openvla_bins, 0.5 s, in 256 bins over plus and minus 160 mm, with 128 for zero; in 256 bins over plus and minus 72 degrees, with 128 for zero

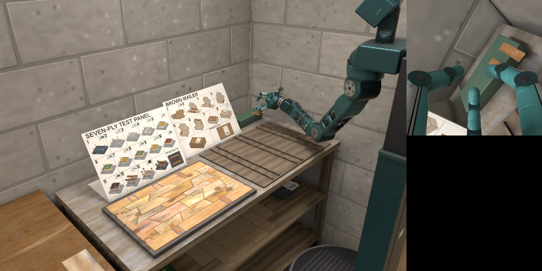R 327 -183 2037, -55 8 83, 35 93 15, 34, tips 0 -25 152, 22 13 153, -22 13 152. Base. Camera 867, -3 -90 -44

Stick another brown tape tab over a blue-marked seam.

143 168 158 111 126 119 59 128 128 128 128 128 128 128 128 128 128 128 128
